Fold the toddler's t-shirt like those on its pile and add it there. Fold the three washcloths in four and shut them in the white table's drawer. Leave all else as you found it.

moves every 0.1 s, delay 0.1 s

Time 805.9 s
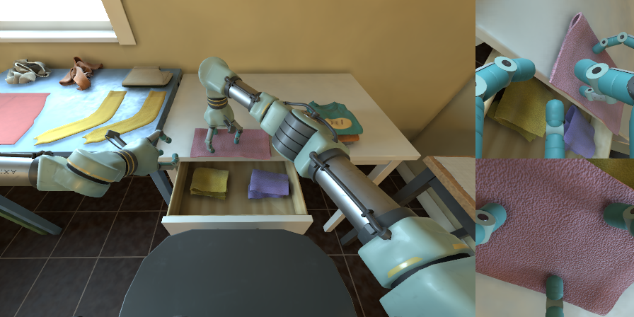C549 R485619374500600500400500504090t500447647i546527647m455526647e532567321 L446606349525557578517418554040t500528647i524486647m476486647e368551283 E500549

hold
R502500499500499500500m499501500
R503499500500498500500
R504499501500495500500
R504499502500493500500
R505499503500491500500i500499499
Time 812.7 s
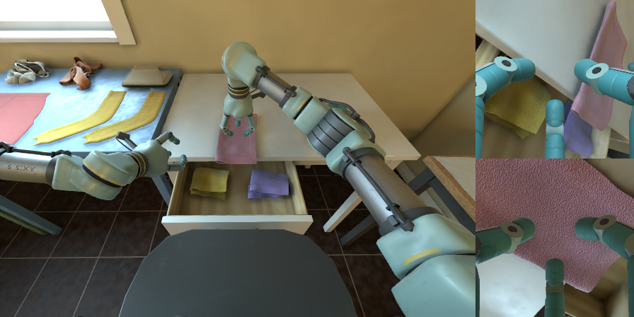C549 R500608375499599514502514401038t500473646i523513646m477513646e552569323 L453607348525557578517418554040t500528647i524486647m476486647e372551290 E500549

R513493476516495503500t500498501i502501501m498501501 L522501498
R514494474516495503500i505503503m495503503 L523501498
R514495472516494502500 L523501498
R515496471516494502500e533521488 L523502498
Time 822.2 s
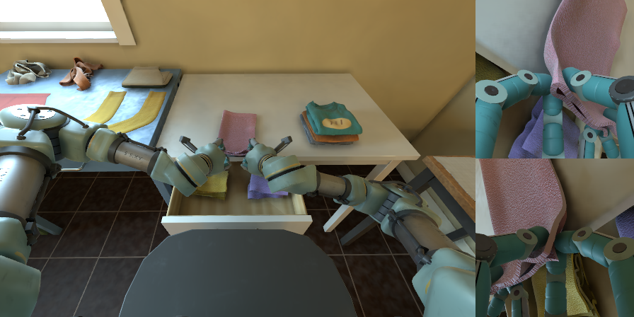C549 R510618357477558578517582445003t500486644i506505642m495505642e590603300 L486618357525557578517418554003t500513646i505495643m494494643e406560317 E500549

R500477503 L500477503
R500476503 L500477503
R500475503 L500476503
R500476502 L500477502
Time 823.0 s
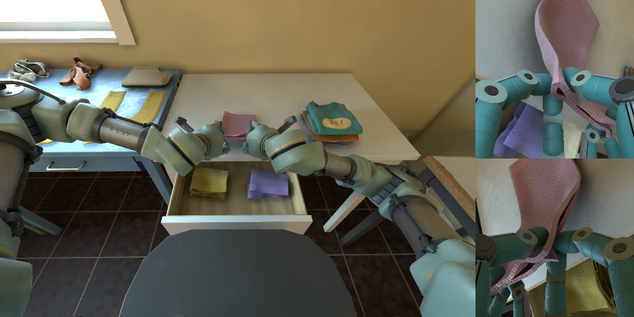C549 R510602359477558578516582445003t500486644i506505642m495505642e588594307 L486603360525558578517418555003t500513646i505495643m494494643e404548316 E500549

R500473495496500500500 L501473494496500500500
R500472493496500500500 L501472493496500500500
R500472492496500500500 L500472492496500500500
R500472491496500500500 L500472491496500500500
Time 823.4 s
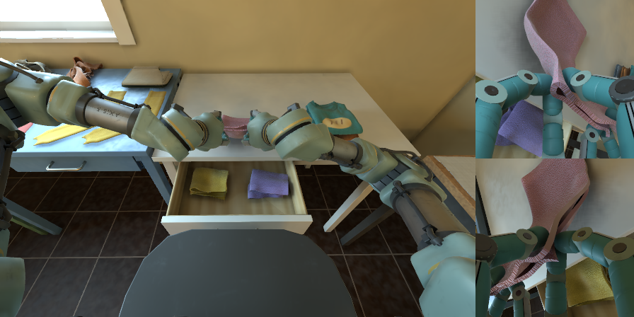C549 R510594358477561576516579441003t500486644i506505642m495505642e587586311 L486594358525561575517421558003t500513646i505495643m494494643e404538315 E500549

R500472490496500500500t500509496 L500473490496500501500
R500472490496500500500e498472509 L500473489496500501500
R500473489496500500500 L500474489496500500500
R500475489496500500500t500509496 L500475489496500500500
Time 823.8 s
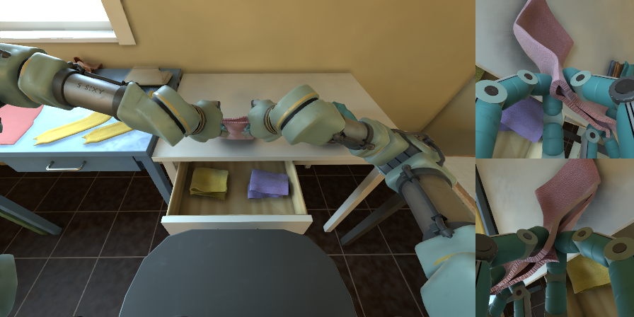C549 R510585355477565573516576438003t500486645i506505642m495505642e587576315 L486585355524564573518423562003t500513645i505494643m494494643e404528312 E500549

R500476489496500500500 L500476489496500500500m509508494
R500477489495500500500 L500477489495500500500
R501477488495501500500t500509496 L500477488494500500500
R501477487494501500500 L500477487494500500500
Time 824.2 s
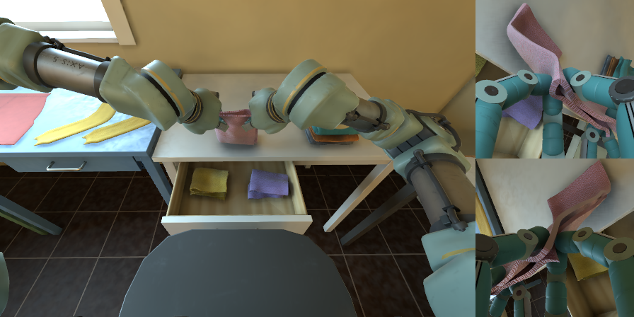C549 R510577352476568569516573434004t500487645i506505643m495505642e587565317 L486577352525568569517427566003t500513645i505494643m494494643e403521309 E500549

R500477485494500500500 L500477485494500500500
R500477484494500500500t500509496i491493495m507494496 L500477485494500500500
R500478484494500500500 L500478485494500500500
R500480486494500500500e500476499 L500480486494500500500
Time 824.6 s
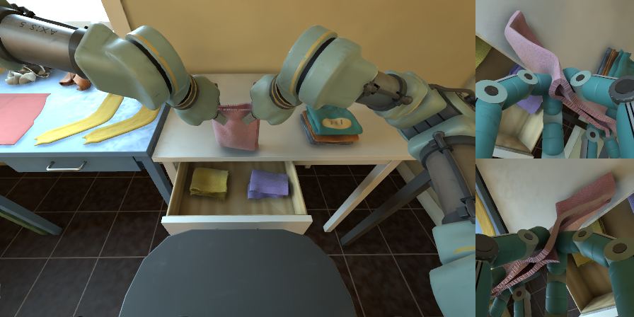C549 R510570347477573565516569429004t500487645i506506643m495505642e588553318 L485570347525573564517432571003t500513645i505494643m494494643e403513305 E500549

R500484488494500500500t500510495m507493495e500482499 L500484488494500500500
R500487490494500500500t500511495i490493494m508493495e498489500 L501488490494500500500
R500492494495500500500e499494500 L501492494
R500498496 L501497496497500500500
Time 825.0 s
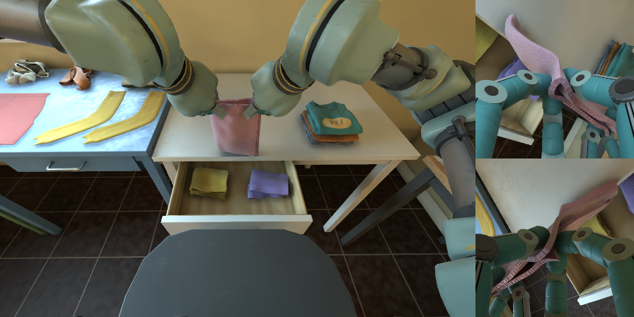C549 R510564343477577559516563424003t500487645i506505643m495505643e588544318 L485564343525577559517437576003t500513645i505494643m494494644e402508302 E500549

R500504499i490492493 L500504499
R500508500m508493494 L500508500i491508494
R500511501 L500512500
R500512500 L500512500m510508493
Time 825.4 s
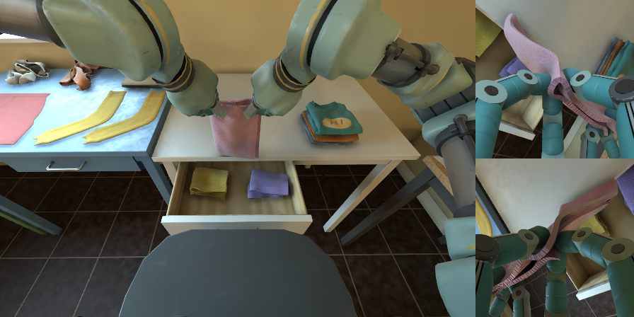C549 R510565342477579557516561423003t500487645i506505644m495505643e588544318 L485565343525579557517439577003t500513645i505494643m494494644e402508302 E500549

R500509500 L500510500t500489495
R500506499 L500506500
hold
hold
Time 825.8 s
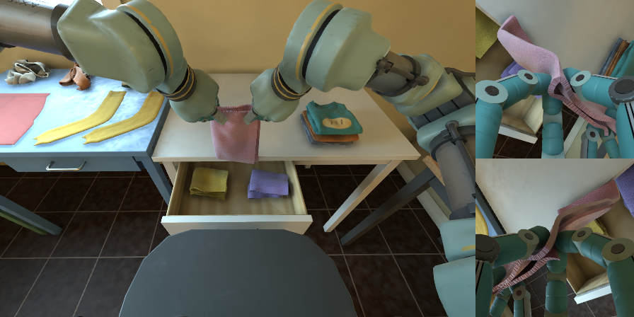C549 R510569343477579557516561422003t500487645i506505644m495505643e588548318 L485569343525579557517439577003t500513646i505494643m494494644e402510303 E500549

Lt500488494
hold
hold
hold
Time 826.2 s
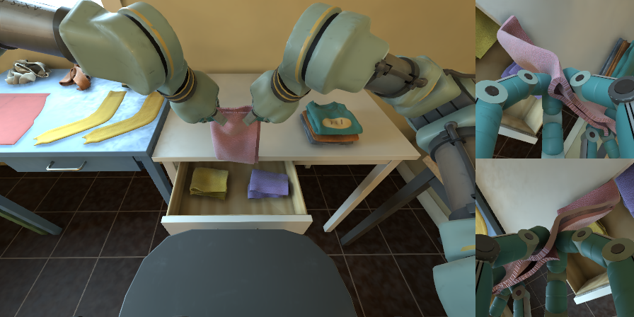C549 R510569343477579557516561423003t500487645i506505644m495505643e588548318 L485569343525579557517439577003t500513646i505494643m494494644e402511303 E500549

R500497499 L500497499
R500495499 L500495498
R500492498 L500492498
R500490497 L500490497
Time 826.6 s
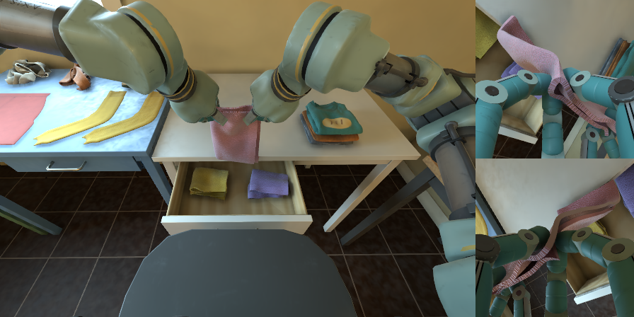C549 R510569343477579557516561423003t500487645i506505644m495505643e588548318 L485569343525579557517439577003t500513646i505494643m494494644e402510303 E500549

R500487497 L500487497
R501486497 L500485497
R501484497 L500484497
R500484497 L501484497
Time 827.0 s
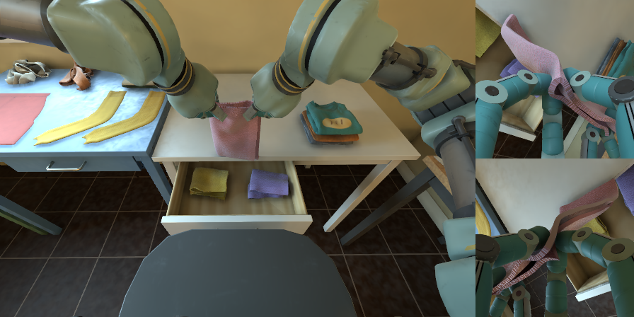C549 R510565342477579557516561423003t500487645i506505644m495505643e588544317 L485565343525579557517439577003t500513646i505494643m494494644e402508302 E500549

R500484497 L501484497
R500484497 L500484497
R500486497 L500486498
R500487498 L500487498
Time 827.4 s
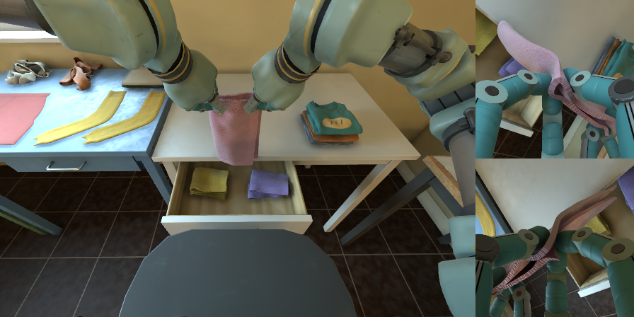C549 R510560342477579557516561423003t500487645i506505644m495505643e588539317 L485560342525579557517439577003t500513646i505494643m494494644e402505300 E500549

R500490498 L500490498
R500492498 L500492498
R500495498
hold
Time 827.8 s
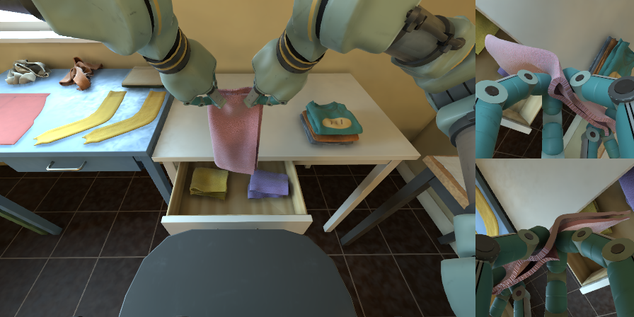C549 R510557342477579557516561423003t500487645i506505644m495505643e588536316 L485557342525579557517439577003t500513646i505494643m494494644e402504298 E500549

hold
L500498499
hold
hold
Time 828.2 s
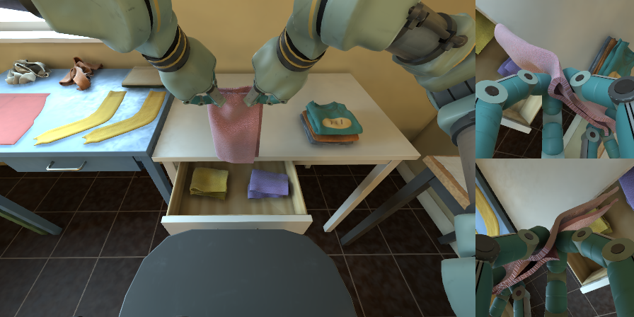C549 R510556341477579557516561423003t500487645i506505644m495505643e588536316 L485557342525579557517439577003t500513646i505494643m494494644e402503298 E500549

hold
hold
hold
hold
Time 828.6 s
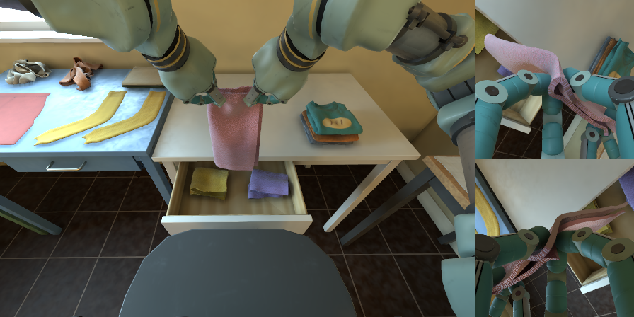C549 R510556341477579557516561423003t500487645i506505644m495505643e588536316 L485556342525579557517439577003t500513646i505494643m494494644e402503298 E500549

hold
hold
hold
hold
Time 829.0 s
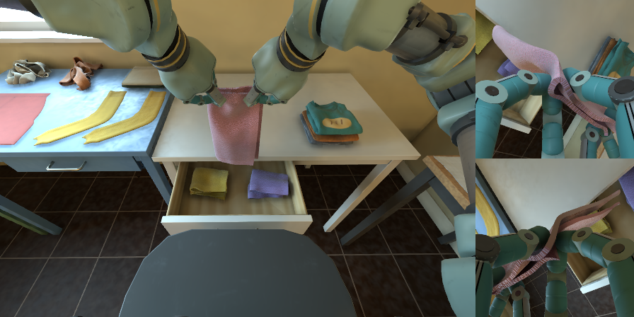C549 R510556341477579557516561423003t500487645i506505644m495505643e588536316 L485556342525579557517439577003t500513646i505494643m494494644e402503298 E500549

hold
hold
hold
hold
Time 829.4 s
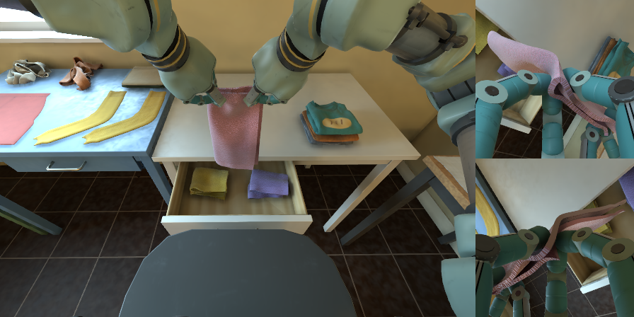C549 R510556341477579557516561423003t500487645i506505644m495505643e588536316 L485556342525579557517439577003t500513646i505494643m494494644e402503298 E500549

hold
hold
hold
hold
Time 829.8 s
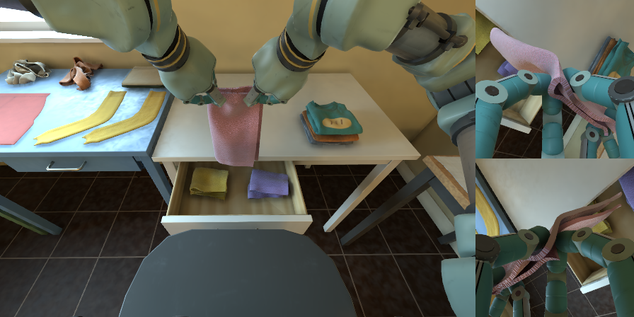C549 R510556341477579557516561423003t500487645i506505644m495505643e588536316 L485556342525579557517439577003t500513646i505494643m494494644e402503298 E500549

hold
hold
hold
hold
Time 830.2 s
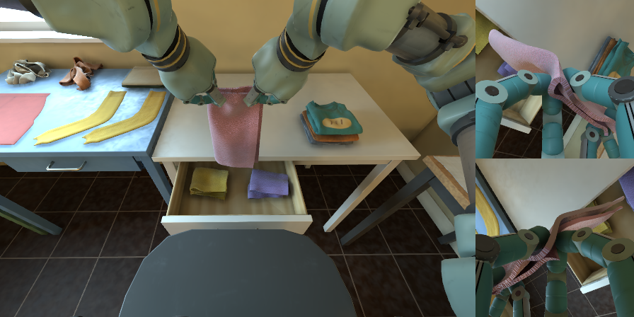C549 R510556341477579557516561423003t500487645i506505644m495505643e588536316 L485556342525579557517439577003t500513646i505494643m494494644e402503298 E500549

hold
hold
hold
hold
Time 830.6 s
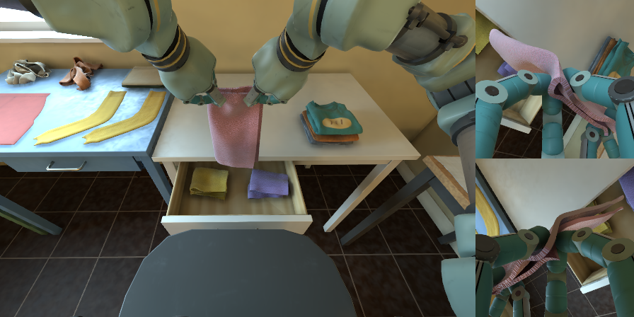C549 R510556341477579557516561423003t500487645i506505644m495505643e588536316 L485556342525579557517439577003t500513646i505494643m494494644e402503298 E500549

hold
hold
hold
hold
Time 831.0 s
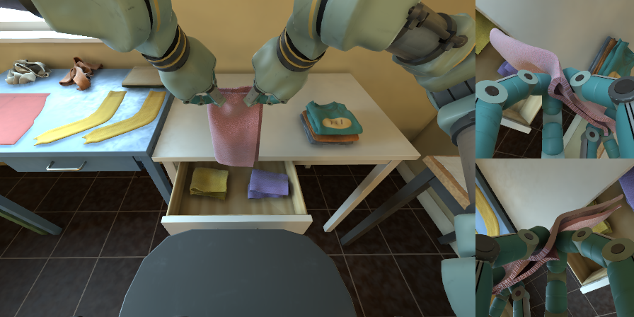C549 R510556341477579557516561423003t500487645i506505644m495505643e588536316 L485556342525579557517439577003t500513646i505494643m494494644e402503298 E500549

hold
R501500499 L500500499
R501502499 L500503499
R500506500e499512503 L500506499
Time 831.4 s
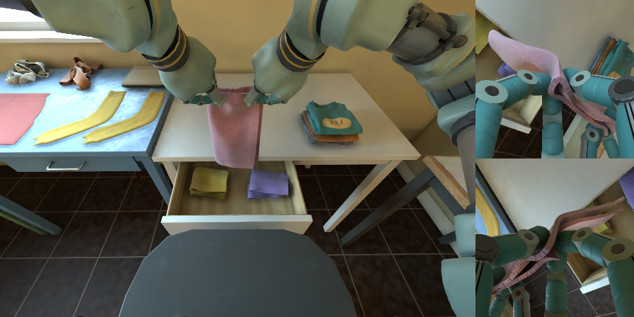C549 R510556341477579557516561423003t500487645i506505644m495505643e588536316 L485556342525579557517439577003t500513646i505494643m494494644e402503298 E500549

R500509500e497516504 L501509500
R500512500e499516503 L501512500
R500513500e500518503 L500515500
R500515500e502517502 L500515499
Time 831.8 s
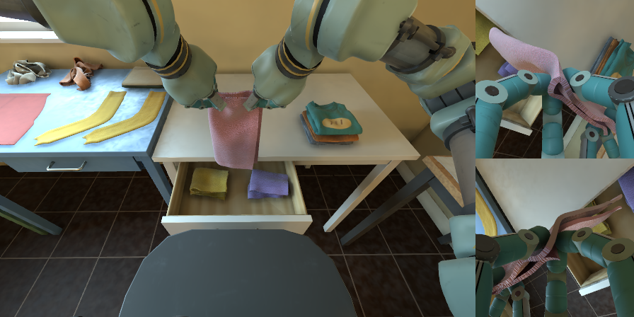C549 R510560342477579557516561423003t500487645i506505644m495505643e588540317 L485560342525579557517439577003t500513646i505494643m494494644e402505300 E500549

R500514500e501517502 L500514500
R500514500e500517502 L500514500
R500513501 L500514501
R500512501 L500512501
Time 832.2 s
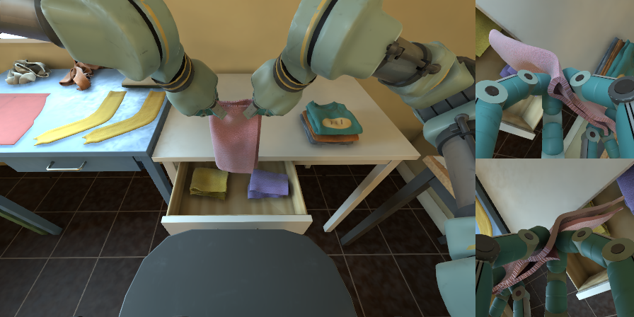C549 R510565342477578557516561423003t500487645i506505644m495505643e588544317 L485565342525579557517439577003t500513646i505494643m494494644e402508302 E500549

R500511502 L500511503
R501509505 L500509506
R501508509 L500508509
R501507514 L500507514
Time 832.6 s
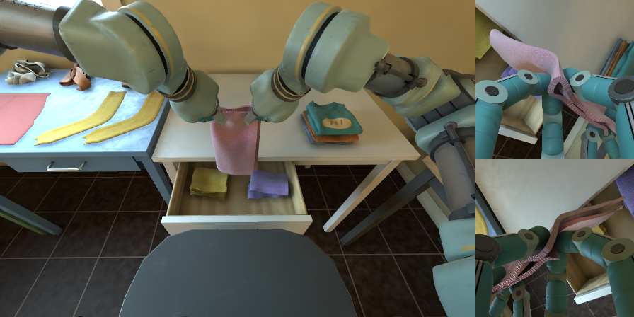C549 R510569343477579557516561422003t500487645i506505644m495505643e588549318 L485570344525579557517439577003t500513646i505494643m494494644e402511304 E500549

R500507517 L500506517
R500506519500500500500 L500506519
R500505520 L500506520
R500506520e495522501 L500506520501500500500
